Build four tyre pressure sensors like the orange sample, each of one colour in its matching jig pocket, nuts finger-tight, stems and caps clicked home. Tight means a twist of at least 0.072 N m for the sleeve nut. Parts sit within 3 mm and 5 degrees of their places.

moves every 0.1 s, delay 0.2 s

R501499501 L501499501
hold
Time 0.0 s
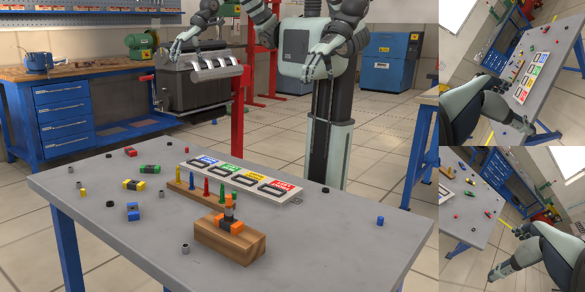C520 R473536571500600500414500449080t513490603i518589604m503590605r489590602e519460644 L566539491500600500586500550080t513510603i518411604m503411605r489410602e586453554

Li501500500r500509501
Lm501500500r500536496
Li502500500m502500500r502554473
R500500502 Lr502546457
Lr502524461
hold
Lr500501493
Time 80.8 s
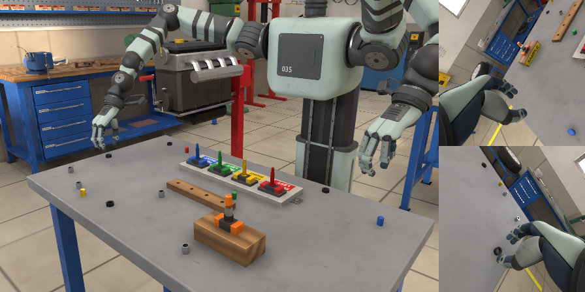C520 R414595513501600500446501416034t513516605i520563605m505563605r492534555e460500578 L572565401500600501584499554033t513484604i520438605m505437605r491466555e582465447

hold
hold
hold
hold
R502499500
R503498499
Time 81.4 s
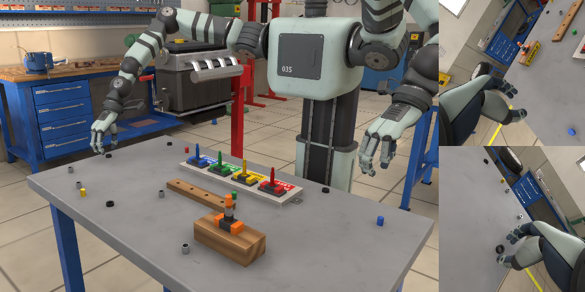C520 R414598513501600500447501415034t513516605i520563605m505563605r492534555e459502577 L572565401500600501584499554033t513484604i520438605m505437605r491466555e582465447

hold
hold
hold
R501504501500500501500t500503500i500497500m500497500
R501509501t500507500i500494500m500494500
R501510501500501501500t500510500i500491500m500491500
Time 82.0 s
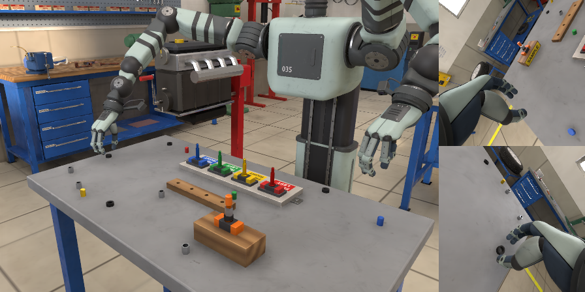C520 R414597513501600500447501415034t513516605i520563605m505563605r492534555e459502576 L572565401500600501584499554033t513484604i520438605m505437605r491466555e582465447

R501507500t500506500i500494500m500495500
Rt500505499i500498500r500500499
R501500500t500499500i500499500r500500501
Rt500503500i500496500m500496500r500500501
Rr500500501
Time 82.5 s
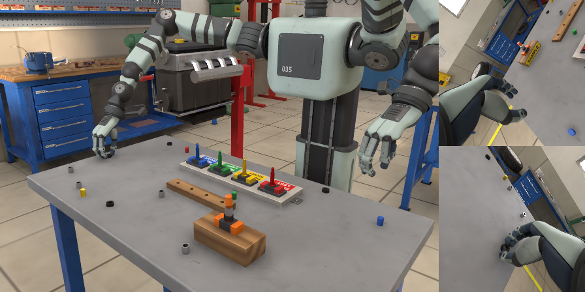C520 R414601513500600500446500416017t513525604i520555605m505555605r492534555e458504575 L572565401500600501584499554033t513484604i520438605m505437605r491466555e582465447

Rt500501500i500498500m500498500
R501498501t500505499i500498500m500499500r500500499
R503492500t501509498i499496499m500497499r500500497
R506484499
R518477495500505500500t501508498i499495499m500496499
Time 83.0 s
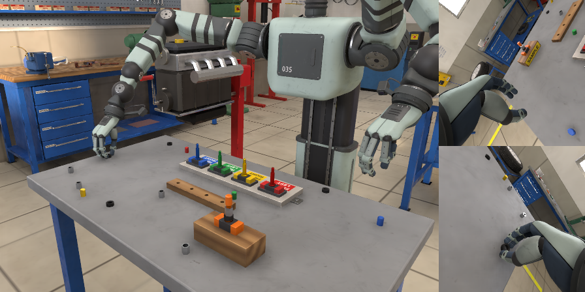C520 R414601513500600500446500416013t513526605i520552605m505552605r492534556e458504575 L572565401500600501584499554033t513484604i520438605m505437605r491466555e582465447

R531476490500511500500i499494498r500500498
R543479486500515500500r500500498e505484501
R550483483501517500500r500500498e503484491
R552485483501518500500e502481477
R552486482500518500500t500507498i499496499r500500498
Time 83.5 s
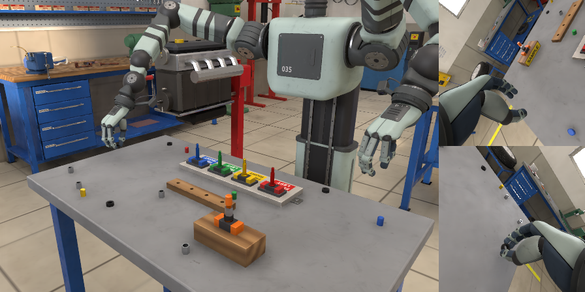C520 R425592509500600500436500424010t513528604i520551605m505551605r492534552e461497579 L572565401500600501584499554033t513484604i520438605m505437605r491466555e582465447

R552486482500518500500
R551486483500518500500
R552485483500518500500r500501498
R552485483500519500500t501506498
R552485483500519500500i500496499
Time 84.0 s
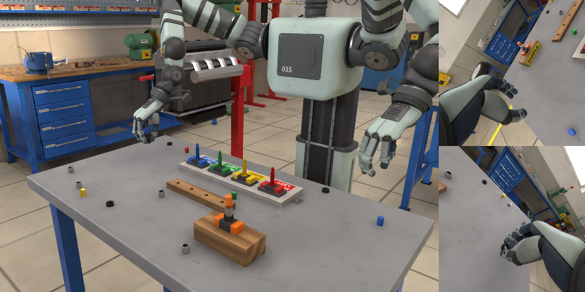C520 R451584500500600500415500447011t513528604i520551605m505551605r492534550e464484558 L572565401500600501584499554033t513484604i520438605m505437605r491466555e582465447

R551486483500519500500r500501500
R550488484500519500500t501507498e546491444
R546493486500518500500t501508498i499495498r500501500e547494454
R530504491500512500500r500501499e537499466
R514512495e521505478
